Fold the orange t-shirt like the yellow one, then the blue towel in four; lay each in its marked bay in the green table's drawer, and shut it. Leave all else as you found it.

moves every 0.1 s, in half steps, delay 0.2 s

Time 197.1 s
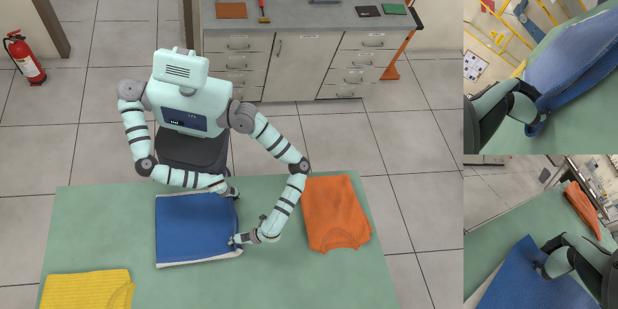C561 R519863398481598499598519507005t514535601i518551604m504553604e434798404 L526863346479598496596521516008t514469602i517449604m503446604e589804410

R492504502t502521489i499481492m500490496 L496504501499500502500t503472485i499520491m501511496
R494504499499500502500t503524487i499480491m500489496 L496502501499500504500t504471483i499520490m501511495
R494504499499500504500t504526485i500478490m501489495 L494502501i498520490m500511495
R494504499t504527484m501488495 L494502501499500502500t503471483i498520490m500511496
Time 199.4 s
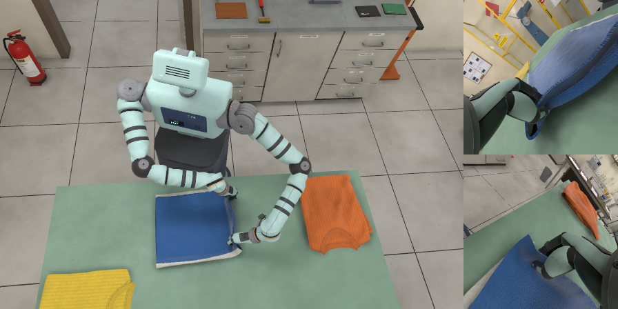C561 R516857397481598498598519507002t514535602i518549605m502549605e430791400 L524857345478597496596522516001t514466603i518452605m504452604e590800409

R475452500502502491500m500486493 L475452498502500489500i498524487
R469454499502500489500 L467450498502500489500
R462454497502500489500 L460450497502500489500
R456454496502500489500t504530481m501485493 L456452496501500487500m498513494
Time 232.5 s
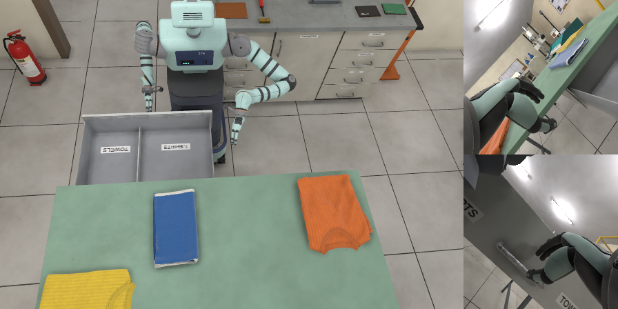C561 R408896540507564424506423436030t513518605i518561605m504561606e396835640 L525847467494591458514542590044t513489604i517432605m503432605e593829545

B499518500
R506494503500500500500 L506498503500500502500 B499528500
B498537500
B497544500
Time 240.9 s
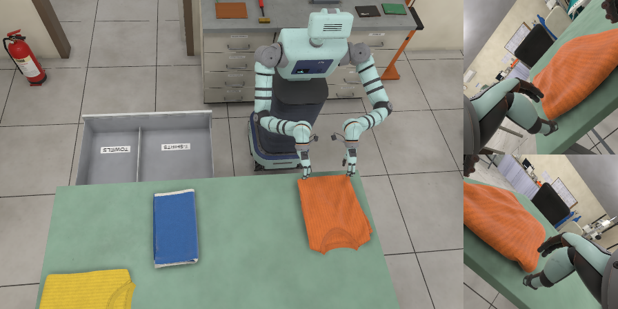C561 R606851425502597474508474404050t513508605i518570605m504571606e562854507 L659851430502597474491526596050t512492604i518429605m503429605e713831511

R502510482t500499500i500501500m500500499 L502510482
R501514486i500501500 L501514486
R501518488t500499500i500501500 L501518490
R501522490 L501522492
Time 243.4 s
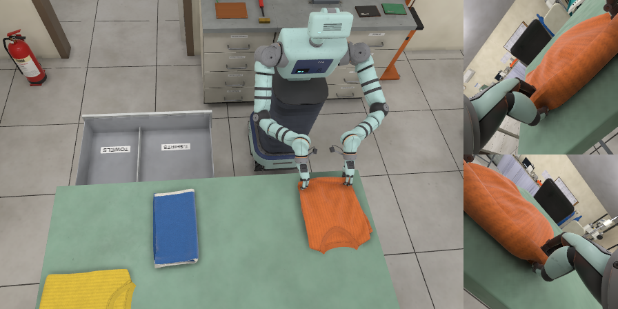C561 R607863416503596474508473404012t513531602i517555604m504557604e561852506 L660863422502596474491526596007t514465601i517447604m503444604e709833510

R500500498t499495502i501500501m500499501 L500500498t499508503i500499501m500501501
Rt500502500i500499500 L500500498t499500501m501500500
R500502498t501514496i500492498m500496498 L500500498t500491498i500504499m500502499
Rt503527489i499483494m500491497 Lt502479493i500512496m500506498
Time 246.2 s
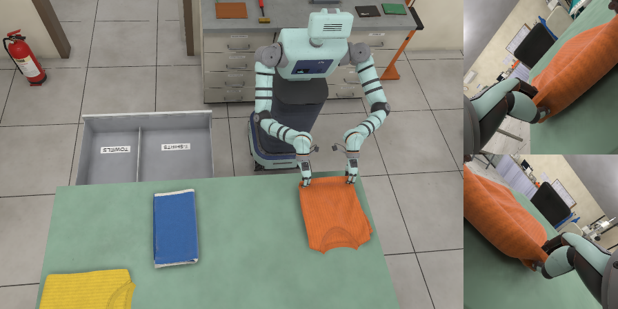C561 R607853415503596471509471405004t513535602i519551605m503551605e562849503 L660853420502596471491529595003t514466603i518450605m505450604e709829508

R500468504498500500500 L500468504
R500474504 L500474504498500500500t504467479m499512494
R500484504498500500500 L502484504
hold
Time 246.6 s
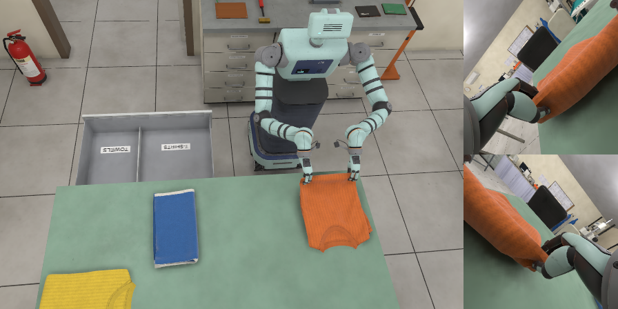C561 R607847415503595470508470405004t513535602i519551605m503551605e562847502 L660847420502595470492530595003t514466603i518450605m504450604e710827507

L500496502
hold
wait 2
R498486500 L500486500498500500500
R498474496498500500500 L500476498496500500500
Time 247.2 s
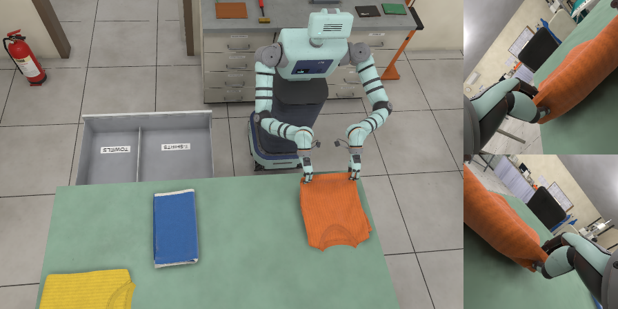C561 R607846415503595469508469405004t513535602i519551605m503551605e562847502 L661846420502595470492530595003t514466603i518450605m502450604e710827507

R500470496496500500500 L500470496496500500500
R500468496496500500500 L501468494496500500500e499480492
R498462496496500500500 L502464496496500500500
R499460494494500499500 L500460496496500500500
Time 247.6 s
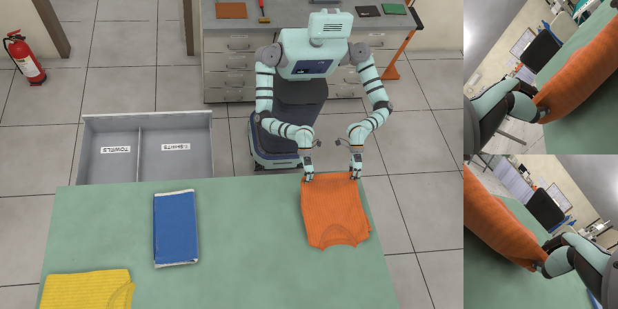C561 R607842414503595467508467406004t513535602i519551605m503551605e563845500 L661841419503595467492533594003t514466603i518450605m502450604e710824506

R501458494494500499500 L501458494494500499500
R501454494494500499500 L501454494494500499500
R498452496494500499500 L500452496494500499500
R498450496494500499500 L502450496494500499500
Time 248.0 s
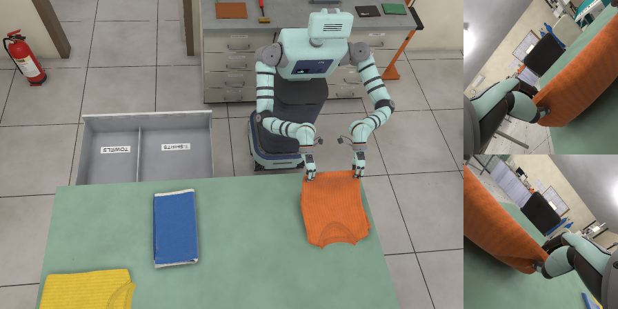C561 R607833412503593464508464407004t513535602i519551605m503551605e564841497 L661833417503593464492536593003t514466603i518450605m502450604e710820505

R498448496494500499500 L500446496494500499500
R498446496494500499500i498475488 L500446496494500499500
R500446496496500500500e502466482 L500444496494500499500
R500444496496500500500 L502444496
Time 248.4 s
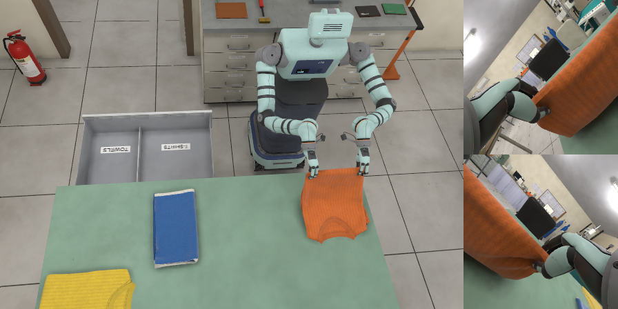C561 R607822410504592460508460409004t513535602i519551605m503552605e565836494 L661822415503592460492540591003t514466603i518450605m502450604e709816503

R498442496496500500500 L502442496496498500500
R498442496496500500500 L500442496
R498442498496500500500 L500442498496500500500e493466491
R498442500496500500500 L500444500494500499500e495466494
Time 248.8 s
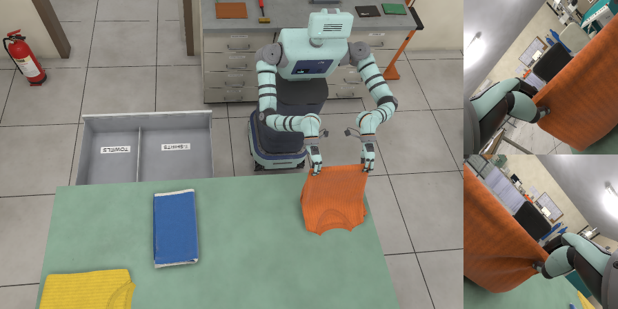C561 R607810409504591458508458410004t513535602i517552605m503551605e567828490 L662810414504591458491543590003t514465603i518450605m502450604e707809501

R500442500496500500500 L500444500
R500444502496500500500 L500444502496500500500i498525487
R500448504 L500446504
R500448504 L500448504
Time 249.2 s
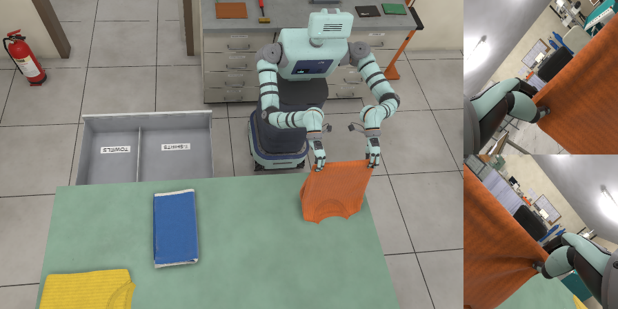C561 R607798408504589455509455411004t513535602i517552605m503551605e569820488 L662798413504589455492545589003t514465603i518449605m502450604e706802500

R498450504 L500450504
R498452504i499474487 L499452506
R499454506 L499456506
R499458508 L499458506
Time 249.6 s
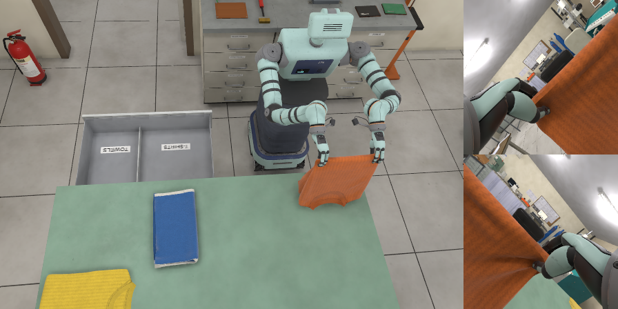C561 R607788408504589455509455411004t513535602i517552605m503551605e571812486 L662788413504589455492546589003t514465603i517449605m502450604e704796499

R499460506t505531481m501487494 L499460506
R499464506 L497464506
R499468508 L499468506
R499472508 L499472508
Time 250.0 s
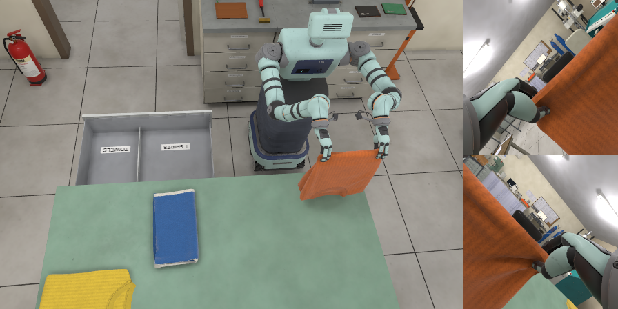C561 R607779408504589455508455411004t513535602i518551605m503552605e573806485 L662779413504589455492546589003t514465603i517449605m502450604e701791499

L499482506
R498492504
L498496504500500500500
hold
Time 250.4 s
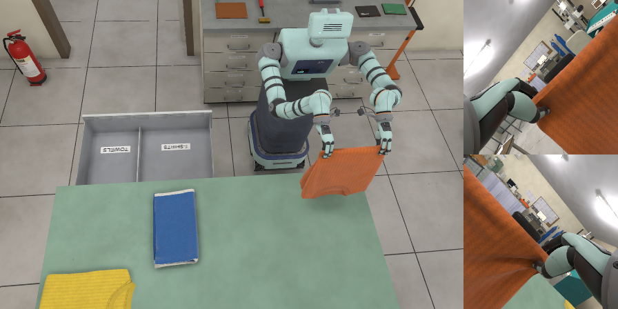C561 R607775409504589455509455411004t513535602i518551605m502551605e573804485 L662775414504589455492546589003t514465603i517449605m502450604e701789499

L500496504
hold
L502496504
R500496504 L502496504
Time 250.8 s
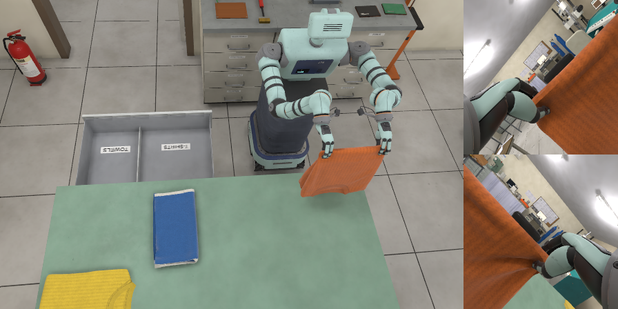C561 R607775409504589455508455411004t513535602i518551605m502551605e573804485 L662775414504589455492546589003t514465603i517449605m502450604e701789499

hold
hold
hold
hold
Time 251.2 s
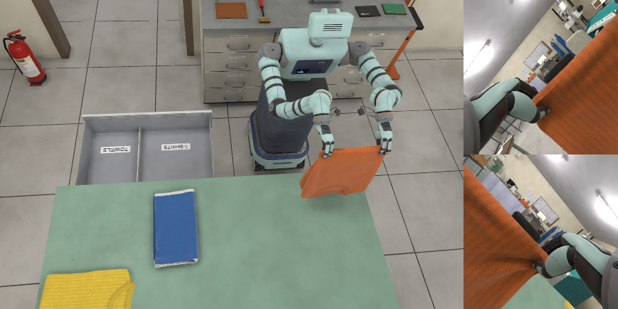C561 R607775409504589455508455411004t513535602i518551605m502551605e573804485 L662775414504589455492546589003t514465603i517449605m502450604e701789499

hold
hold
hold
hold
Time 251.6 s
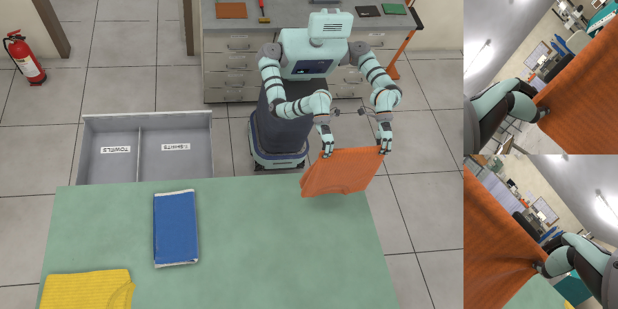C561 R607775409504589455509455411004t513535602i518551605m502552605e573804485 L662775414504589455492546589003t514465603i517449605m502450604e701789499

B500497500
B499491500
B498484500
B497478500
B496473500
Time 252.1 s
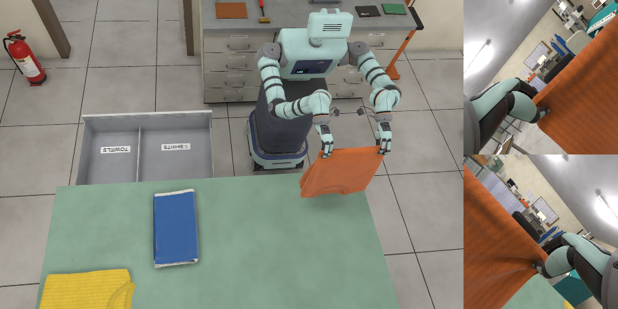C561 R604775409504589455509455411004t513535602i518551605m502551605e569804485 L659775414504589455492545589003t514465603i517449605m502450604e697789499

B495467500
B495461500
B494457500
B493452499
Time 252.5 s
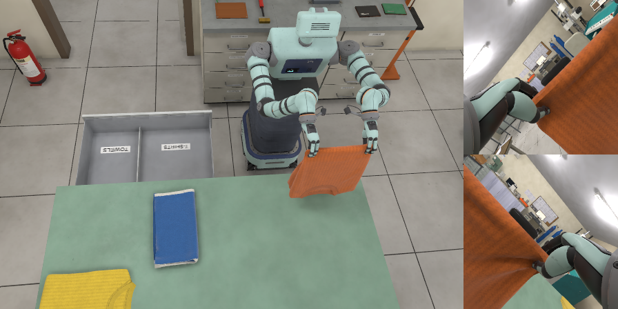C561 R589775410504589455509455411004t513535602i518551605m502551605e555804486 L644775415504589455492546589003t514465603i517449605m502450604e682789499

B493448499
B493443500
B492440500
B491437500
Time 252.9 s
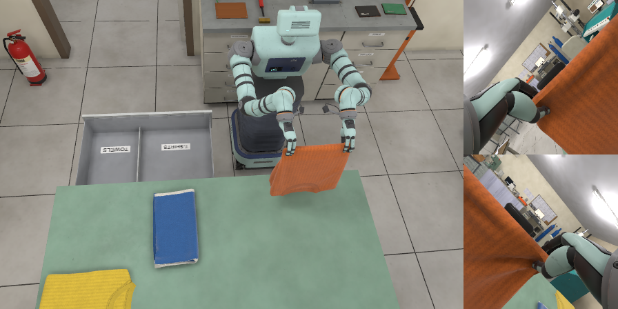C561 R565775411504589455508455411004t513535602i518551605m502551605e531804487 L620775416504589455492546589003t514465603i517449605m502450604e659789500

B491435499
B491432499
B491431500
B491430500
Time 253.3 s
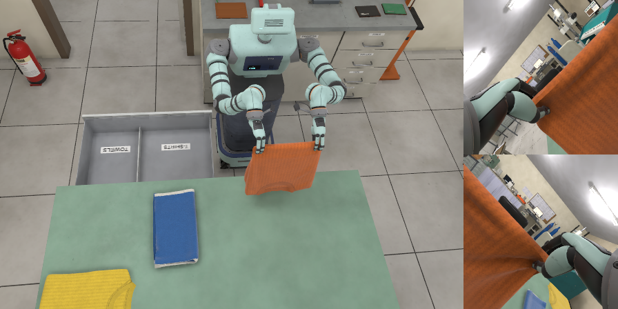C561 R535775412504589455508455411004t513535602i518551605m502551605e502804488 L591775417504589455492546589003t514465603i517449605m502450604e629789501

B491429499
B490429499
B490430500
B491432500
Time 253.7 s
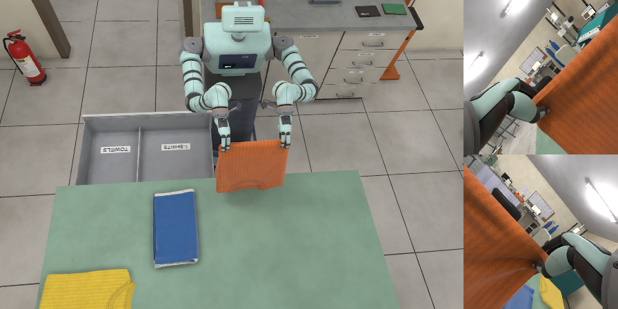C561 R503775413504589455508455411004t513535602i518551605m502551605e470804490 L558775418504589455492545589003t514465603i517449605m502450604e597789503

B491433500
R502496502 B491435500
B492438499
B492441499
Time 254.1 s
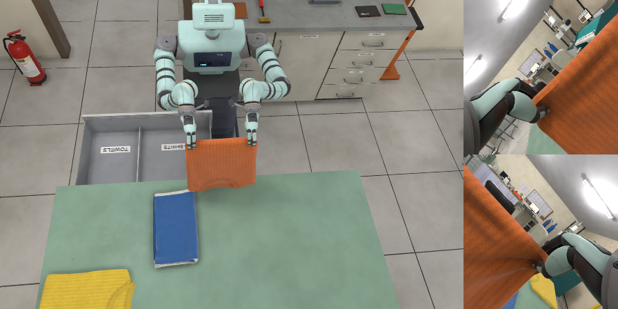C561 R472775415504589455508455411004t513535602i518551605m502551605e439804491 L528775419504589455492546589003t514465603i517449605m502450604e567789504

B493444500
B493448500
B493454500
B494458500
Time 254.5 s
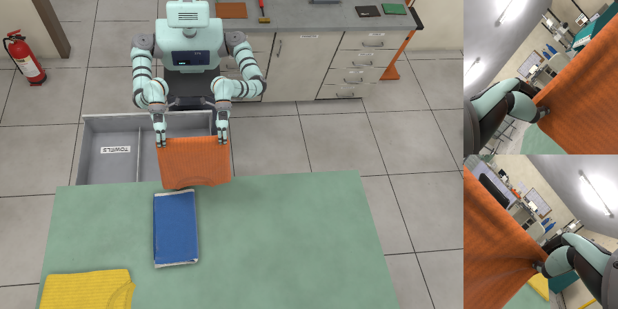C561 R446775416504589455508455411004t513535602i518551605m502551605e414803492 L501775420504589455492546589003t514465603i517449605m502450604e541789505

B495463500
B496469500
B497474500
B498480500
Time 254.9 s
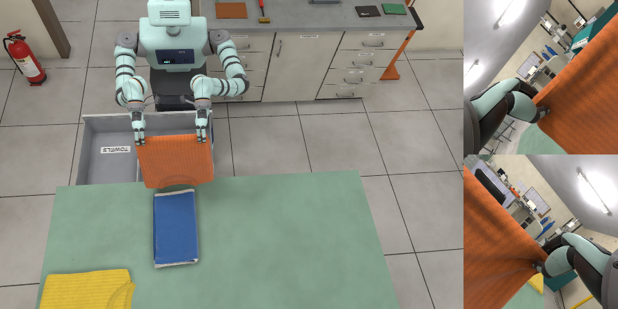C561 R429775417504589455508455411004t513535602i518551605m502551605e397803493 L484775421504589455492546589003t514465603i517449605m502450604e524789506

B498486500
B499492500
hold
hold
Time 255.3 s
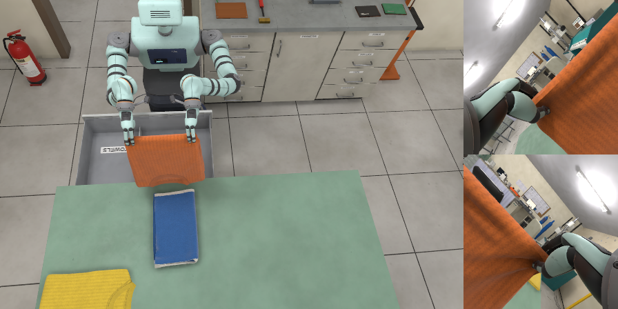C561 R422775417504589455508455411004t513535602i518551605m502551605e390803493 L478775421504589455492546589003t514465603i517449605m502450604e517789506

hold
hold
hold
hold
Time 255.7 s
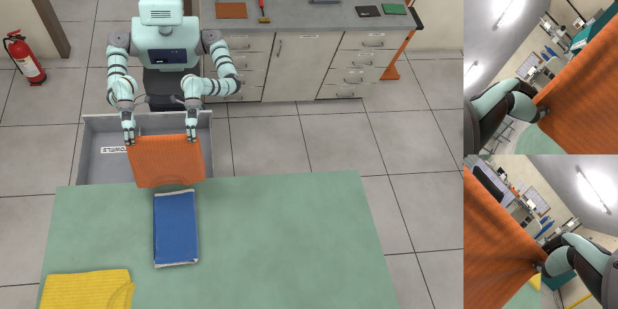C561 R423775417504589455508455411004t513535602i518551605m502551605e390804493 L479775421504589455492545589003t514465603i517449605m502450604e517789506

hold
hold
hold
hold
